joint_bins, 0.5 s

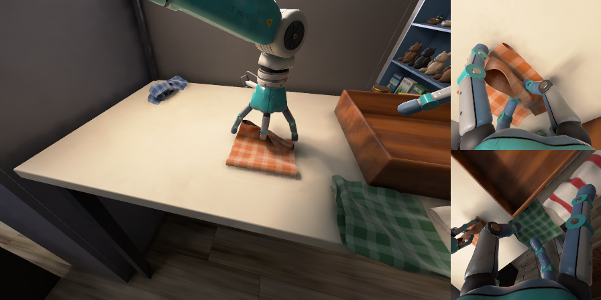R joints 102 67 -109 130 74 -58 -92, 401 -237 172, 28 0 -96, -96 2 -28, 26, tips 0 -20 123, 90 0 114, 0 20 123, -96 0 109. L joints 82 5 -95 37 -81 68 49, 540 19 24, 0 -1 -100, 100 2 0, 0, tips 0 2 122, 75 0 122, 0 -9 119, -76 0 122. Torso joints 529. Base. Head 14 40. Camera 159 21 282, 74 19 -65, 25 -97 0

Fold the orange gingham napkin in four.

128 128 128 128 128 128 128 53 128 128 128 128 128 128 128 128 128 128 128 128 133 141 117 163 110 107 159 100 128 161 135 144 128 118 128 99 136 112 128 118 128 128 128 128 128 128
